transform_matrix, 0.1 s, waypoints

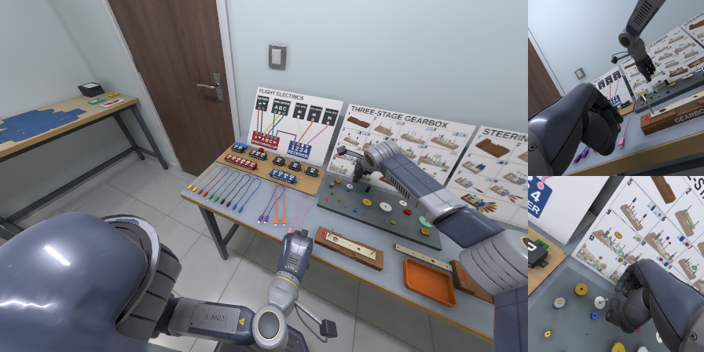R 718 -82 66, 3 -1 -100, 100 -2 3, 5, tips 17 31 105, 19 59 107, 7 43 73, -10 40 65, -22 39 59. L 373 18 70, 76 -7 -65, -65 -10 -75, 0, tips 21 -44 80, 18 -48 125, 6 -43 74, -10 -40 66, -22 -38 60. Base. Camera 107 35 573, 64 31 -70, 43 -90 0
right matrix: 0.019 0.999 0.033 0.718 1.000 -0.018 -0.006 -0.082 -0.006 0.033 -0.999 0.066; gripper: 0.005; thumb: 0.017 0.031 0.105; index: 0.019 0.059 0.107; middle: 0.007 0.043 0.073; ring: -0.010 0.040 0.065; little: -0.022 0.039 0.059
left matrix: 0.006 -0.650 0.760 0.373 -0.993 -0.095 -0.074 0.018 0.120 -0.754 -0.645 0.070; gripper: 0.000; thumb: 0.021 -0.044 0.080; index: 0.018 -0.048 0.125; middle: 0.006 -0.043 0.074; ring: -0.010 -0.040 0.066; little: -0.022 -0.038 0.060
base: 0.000 0.000 0.000

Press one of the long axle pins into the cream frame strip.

right matrix: 0.019 0.999 0.033 0.716 1.000 -0.019 -0.006 -0.081 -0.006 0.033 -0.999 0.049; thumb: 0.017 0.032 0.106; index: 0.018 0.062 0.108; middle: 0.006 0.043 0.074; ring: -0.010 0.040 0.066; little: -0.021 0.039 0.060
left matrix: 0.005 -0.652 0.758 0.373 -0.993 -0.091 -0.072 0.018 0.116 -0.753 -0.648 0.069; thumb: 0.021 -0.044 0.081; index: 0.017 -0.049 0.125; middle: 0.006 -0.043 0.075; ring: -0.010 -0.041 0.066; little: -0.022 -0.039 0.061
